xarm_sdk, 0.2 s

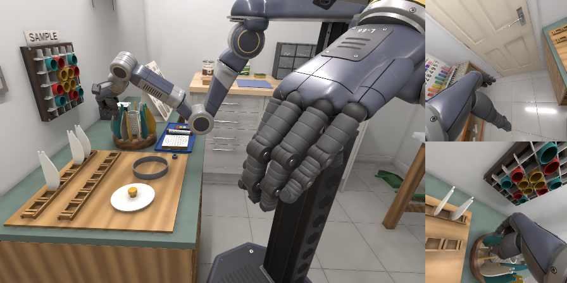R 483 -455 162, -16 -18 -97, 61 -79 4, 7, tips 15 31 124, 16 62 125, 7 43 74, -10 40 66, -21 39 60. L 361 312 358, 0 0 -100, -100 0 0, 96, tips 15 12 123, 21 -106 124, 4 -106 125, -13 -107 122, -28 -104 102. Base. Camera 537 449 485, -43 -79 -44, -89 46 5
right.set_servo_cartesian([483.3, -455.3, 161.6, 177.4, 13.4, 37.1])
right.set_gripper_position(60)
right.move_thumb(14.9, 31.0, 124.4)
right.move_index(15.6, 62.3, 125.5)
right.move_middle(6.5, 43.3, 74.1)
right.move_ring(-9.8, 40.3, 66.1)
right.move_little(-21.4, 38.9, 59.5)
left.set_servo_cartesian([361.3, 311.9, 358.3, 179.9, -0.1, -90.0])
left.set_gripper_position(850)
left.move_thumb(15.1, 12.0, 123.1)
left.move_index(21.1, -105.7, 124.2)
left.move_middle(4.0, -106.2, 125.3)
left.move_ring(-12.5, -106.9, 121.5)
left.move_little(-28.1, -104.4, 102.2)
base.move(0.0, 0.0, 0.0)

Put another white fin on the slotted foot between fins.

right.set_servo_cartesian([495.2, -446.0, 159.8, 177.9, 8.4, 29.7])
right.set_gripper_position(59)
right.move_thumb(14.4, 31.4, 124.2)
right.move_index(15.1, 62.7, 125.5)
right.move_middle(6.5, 43.4, 74.3)
right.move_ring(-9.9, 40.4, 66.3)
right.move_little(-21.2, 38.9, 59.6)
left.set_servo_cartesian([361.0, 311.6, 358.4, 180.0, -0.1, -90.0])
base.move(-0.1, -0.1, 0.0)
